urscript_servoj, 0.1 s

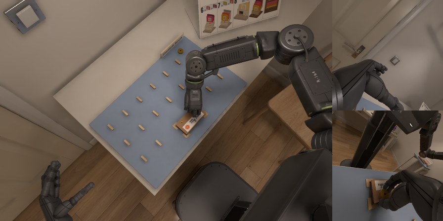R joints 91 41 -108 92 129 -73 -96, 443 -132 52, 0 1 -100, -71 70 1, 23, tips 13 21 104, 20 56 105, 5 56 105, -9 34 56, -18 33 50. L joints 10 57 17 115 102 -42 63, 506 291 340, 26 -97 1, -97 -25 1, 81, tips 13 10 103, 18 -89 104, 3 -89 105, -11 -90 102, -24 -88 86. Torso joints 696. Camera 342 179 868, 20 -26 -94, -74 -67 3
servoj([1.5928, 0.7172, -1.8770, 1.6089, 2.2562, -1.2792, -1.6819]) # right
rq_move(184) # right
set_thumb([0.013, 0.021, 0.104]) # right
set_index([0.020, 0.056, 0.105]) # right
set_middle([0.005, 0.056, 0.105]) # right
set_ring([-0.009, 0.034, 0.056]) # right
set_little([-0.018, 0.033, 0.050]) # right
servoj([0.1766, 0.9932, 0.2973, 2.0095, 1.7880, -0.7375, 1.0964]) # left
rq_move(0) # left
set_thumb([0.013, 0.010, 0.103]) # left
set_index([0.018, -0.089, 0.104]) # left
set_middle([0.003, -0.089, 0.105]) # left
set_ring([-0.011, -0.090, 0.102]) # left
set_little([-0.024, -0.088, 0.086]) # left
set_torso([0.696])

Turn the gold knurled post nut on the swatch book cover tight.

servoj([1.6021, 0.6885, -1.8980, 1.5843, 2.2672, -1.3106, -1.7414]) # right
rq_move(191) # right
set_thumb([0.013, 0.022, 0.104]) # right
set_index([0.020, 0.057, 0.105]) # right
set_middle([0.005, 0.056, 0.104]) # right
set_little([-0.017, 0.033, 0.050]) # right
servoj([0.1770, 0.9935, 0.2978, 2.0097, 1.7888, -0.7380, 1.0965]) # left
